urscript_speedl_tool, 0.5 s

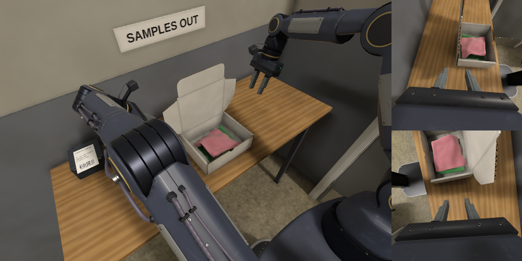R 219 444 638, -24 96 -14, -48 1 88, 38. L -166 456 471, 54 75 38, 57 0 -82, 41. Base. Camera 650, -4 73 69, 100 5 0

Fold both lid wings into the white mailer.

speedl(in_tool([0.018, 0.152, -0.007, 0.02, 0.01, -0.17]), a=5) # right
rq_move(166) # right
speedl(in_tool([0.000, -0.001, 0.000, 0.00, 0.00, 0.00]), a=5) # left
rq_move(159) # left
set_base([0.000, 0.000, 0.000])
